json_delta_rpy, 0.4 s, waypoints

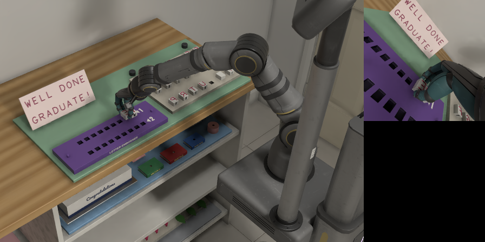R 534 245 52, 0 0 -100, 100 4 0, 24, tips 13 20 105, 18 56 106, 3 57 105. Base. Camera -519 987 1146, 55 -51 -66, -66 -75 3

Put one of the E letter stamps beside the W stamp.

{"arm": {"position": {"x": 0.1, "y": 0.8, "z": -8.8}, "rotation": {"roll": 0.1, "pitch": 0.0, "yaw": 0.0}, "grip": 0.11, "thumb": {"thumb_x": 1.2, "thumb_y": 8.5, "thumb_z": -1.5}, "index": {"index_x": -0.3, "index_y": -5.7, "index_z": -1.2}, "middle": {"middle_x": 0.1, "middle_y": -3.6, "middle_z": -0.9}}, "base": {"forward": 0.0, "left": -0.1, "turn_left": 0.0}}
